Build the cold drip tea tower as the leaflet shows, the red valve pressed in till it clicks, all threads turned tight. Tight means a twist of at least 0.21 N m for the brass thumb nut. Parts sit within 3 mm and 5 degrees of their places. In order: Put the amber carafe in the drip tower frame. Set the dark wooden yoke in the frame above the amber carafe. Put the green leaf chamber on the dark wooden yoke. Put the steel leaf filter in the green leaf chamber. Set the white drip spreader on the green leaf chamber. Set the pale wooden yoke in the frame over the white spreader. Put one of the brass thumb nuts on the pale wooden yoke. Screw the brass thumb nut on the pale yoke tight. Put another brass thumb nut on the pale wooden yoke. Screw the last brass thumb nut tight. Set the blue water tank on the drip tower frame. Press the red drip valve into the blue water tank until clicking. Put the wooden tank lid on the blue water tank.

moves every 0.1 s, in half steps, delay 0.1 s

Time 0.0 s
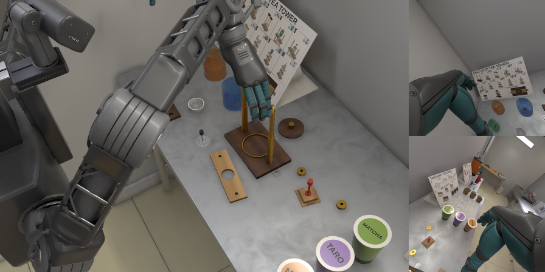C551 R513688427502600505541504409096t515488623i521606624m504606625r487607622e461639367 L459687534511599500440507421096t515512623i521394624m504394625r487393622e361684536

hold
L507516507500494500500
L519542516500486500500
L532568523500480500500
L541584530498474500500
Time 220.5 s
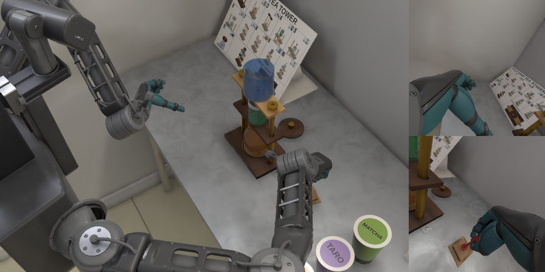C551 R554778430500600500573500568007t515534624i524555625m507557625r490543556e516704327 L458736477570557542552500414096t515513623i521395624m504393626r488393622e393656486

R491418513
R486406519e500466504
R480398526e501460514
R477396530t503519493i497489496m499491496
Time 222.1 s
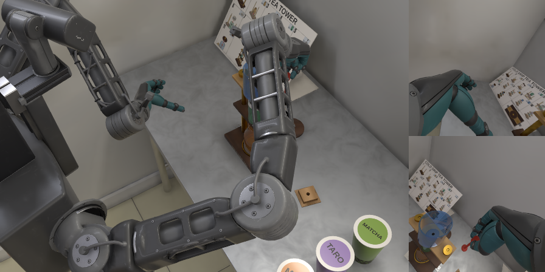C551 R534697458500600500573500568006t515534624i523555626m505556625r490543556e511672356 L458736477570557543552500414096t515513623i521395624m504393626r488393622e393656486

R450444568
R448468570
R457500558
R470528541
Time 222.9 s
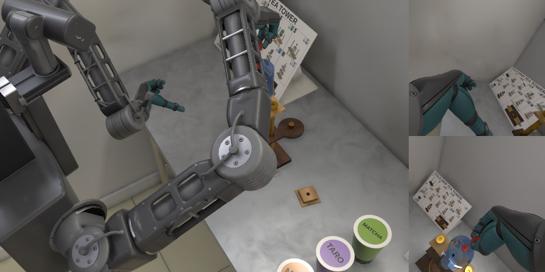C551 R520698477500600500573500568006t515534624i523555626m505556625r490543556e506671370 L458736477570558542552500414096t515513623i521395624m504393626r488393622e393656486

R500572500
R500558500t503523490
R500536500
hold
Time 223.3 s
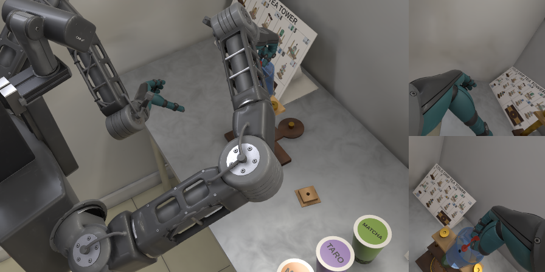C551 R520711477500600500573500568006t515535624i523555626m505556625r490543556e509675369 L458736477570558542552500414096t515513623i521395624m504393626r488393622e393656486

hold
hold
R500500500
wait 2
Rt502523491m500489494
hold
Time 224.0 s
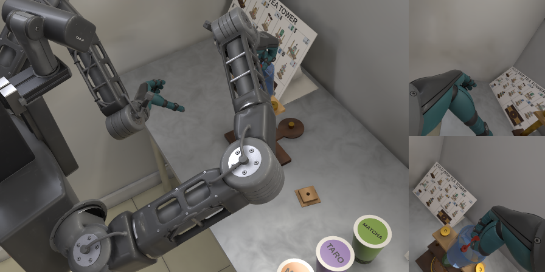C551 R520713477500600500573500568006t515535624i523555626m505556625r490543556e509676369 L458736477570557542552500414096t515513623i521395624m504393626r488393622e393656486

hold
hold
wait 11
Rt502522491i497485493
hold
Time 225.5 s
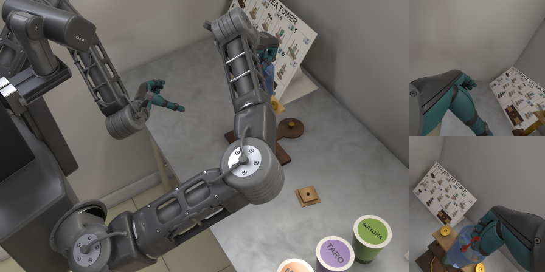C551 R520713477500600500573500568006t514535624i523555626m505556625r490543556e509676369 L458736477570557542552500414096t515513623i521395624m504393626r488393622e393656486

hold
hold
hold
hold
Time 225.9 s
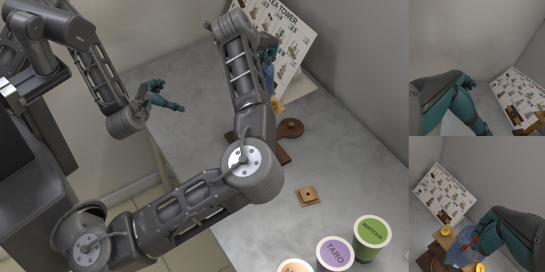C551 R520713477500600500573500568006t513534624i522554625m505556625r490543556e509676369 L458736477570557542552500414096t515513623i521395624m504393626r488393622e393656486

hold
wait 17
R498504500502500496500
R496510500503500494500
R498512502502500496500
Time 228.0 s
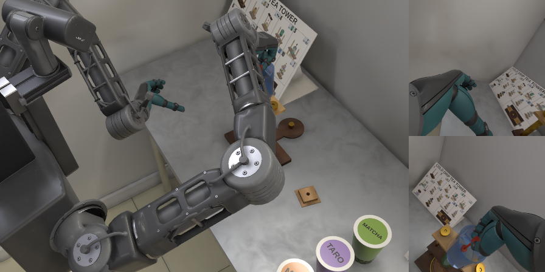C551 R520714477502600501573497568006t513534624i522554625m505556625r490543556e509676369 L458736477570557542552500414096t515513623i521395624m504393626r488393622e393656486

R500512502
R500510502
R498506500
R498504498t504523492i499486494
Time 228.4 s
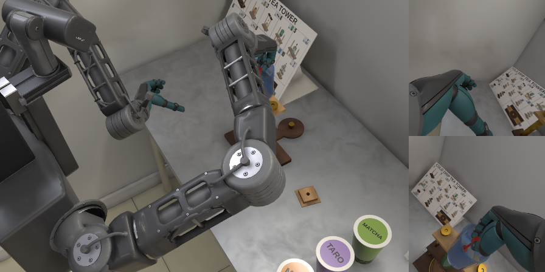C551 R520716477503600502573497568006t513534624i522554625m505556625r490543556e510677369 L458736477570557542552500414096t515513623i521395624m504393626r488393622e393656486

R500504498
R500506498
R502506498
R502506500
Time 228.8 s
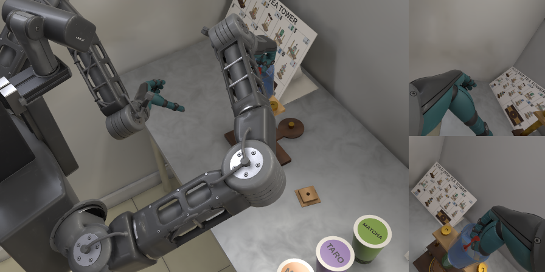C551 R520716477503600502573496568005t514534624i525553625m506556625r490543556e510677368 L458736477570557542552500414096t515513623i521395624m504393626r488393622e393656486

R500506502
hold
R498506500
hold
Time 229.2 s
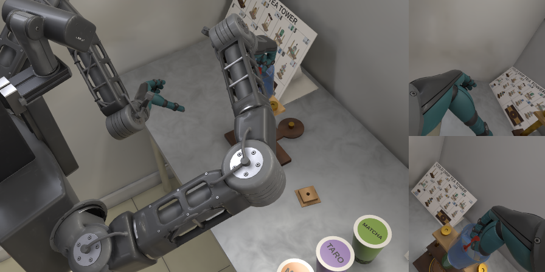C551 R520716477503600502573497568005t514534624i525553625m506556625r490543556e510677368 L458736477570557542552500414096t515513623i521395624m504393626r488393622e393656486

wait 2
R500508500t505523491
R500512500
R500516498
R500518498
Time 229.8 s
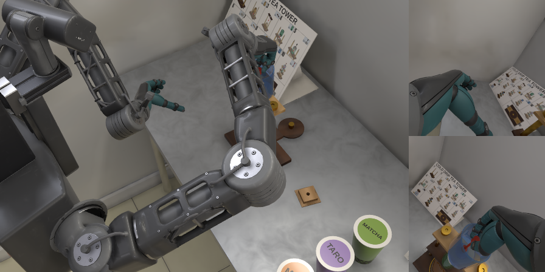C551 R520717477503600502573497568005t514534624i525553625m506556625r490543556e510677368 L458736477570557542552500414096t515513623i521395624m504393626r488393622e393656486

R500520498
R498524498
R498528498i496486494
R498530498498500500500
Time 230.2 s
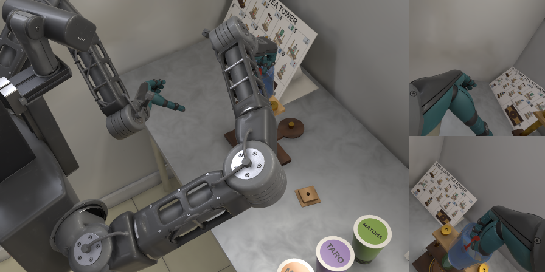C551 R520718477503600502573496568005t514534624i525553625m506556625r490543556e510678368 L459736477570557542552500414096t515513623i521395624m504393626r488393622e393656486

R498526498t503524491i496490496
R498500500500500500500
hold
hold
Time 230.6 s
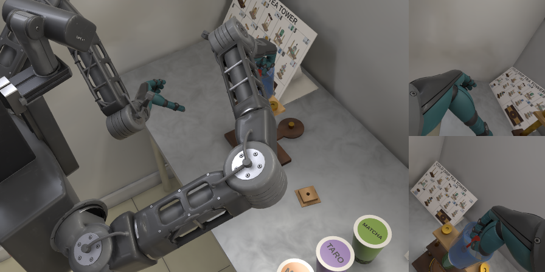C551 R520718477504600502573496568005t514535624i524553625m506557625r490543556e510678368 L458736477570558542552500414096t515513623i521395624m504393626r488393622e393656486

Ri497488495
hold
hold
hold
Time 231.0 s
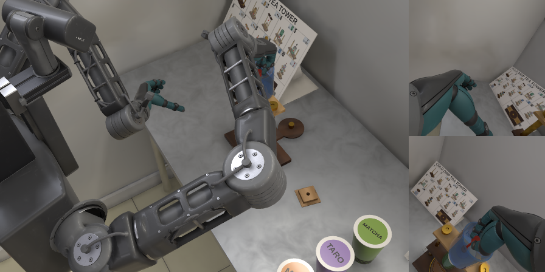C551 R520718477504600502573496568005t513535624i524553625m506557625r490543556e510678368 L458736477570557542552500414096t515513623i521395624m504393626r488393622e393656486

R500504500498500500500t503514495i498493497m500493496
Rt500502499i500499499m500499499
R500502500t500498500i500502500m500502500
Rt500496500i500504500m500504500
Rt500495500i501509500m500506500r500499502
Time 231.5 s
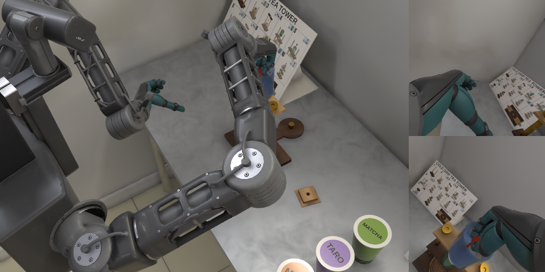C551 R520718477504600502573496568010t513532624i524556625m506559625r490543556e510678368 L458736477570557542552500414096t515513623i521395624m504393626r488393622e393656486

Rt501495501i500509500m500506501r500499505
Rt501499501m501505501r500499505
Rt502500501i499502500m501505501r500499506
Rm501505501r500499505
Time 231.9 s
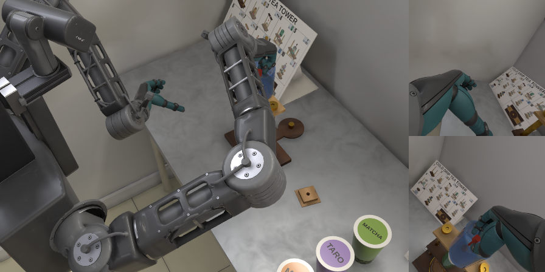C551 R520718477504600501573496568018t514531624i524564625m506562625r490541562e510678368 L458736477570558542552500414096t515513623i521395624m504393626r488393622e393656486

Ri500499500m501505501r500499504
Rt501499500i500499500
Rt501498500
R500496500r500500501
R500486500t501497501
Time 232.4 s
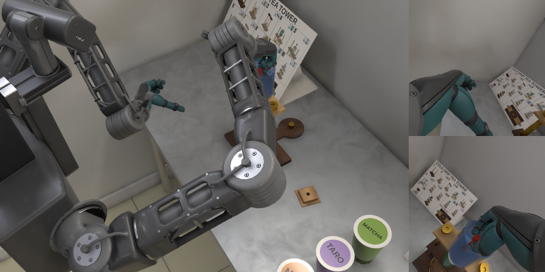C551 R520718477504600502573496568016t515532624i524563625m507563625r490540565e510678368 L458736477570557542552500414096t515513623i521395624m504393626r488393622e393656486

R500476500m500504501
R500470500m500502501
R498468500t499501500m500500501
R498468500m500498500
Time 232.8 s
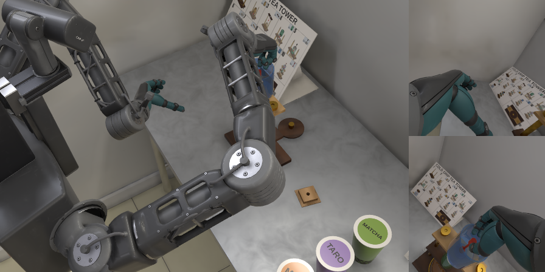C551 R520713477504600502573496568021t516529625i524563625m507567626r490540566e509676369 L458736477570557542552500414096t515513623i521395624m504393626r488393622e393656486

R498472500m499496499
R500484500
hold
hold
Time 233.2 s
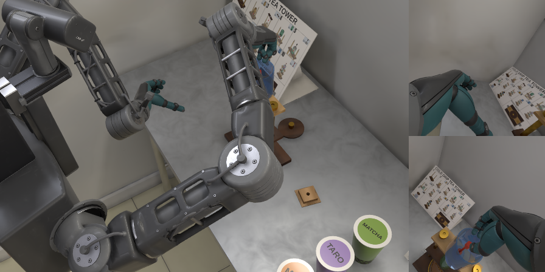C551 R520708477504600502573496568018t515530625i524563625m506564625r490540566e508674369 L458736477570557542552500414096t515513623i521395624m504393626r488393622e393656486

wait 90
R500500498
R502500496500502500500 B500499502
R507500493 B500499505
R509500489500502500500 B500499507
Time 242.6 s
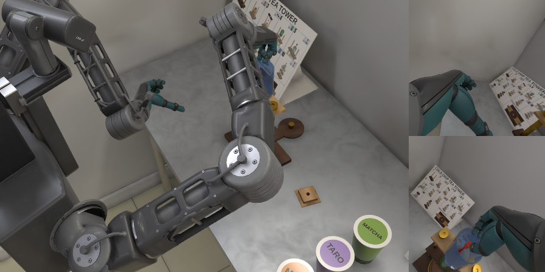C551 R520709477504600502573496568018t515530625i524563625m506564625r490540566e509674369 L458736477570557543552500415096t515513623i521395624m504393626r488393622e392656486

R509500487500504500500 B500499508
R511500485500504500500 B499498510
R514500481500504500500 B499497512
R516500477500506500500 B499497514
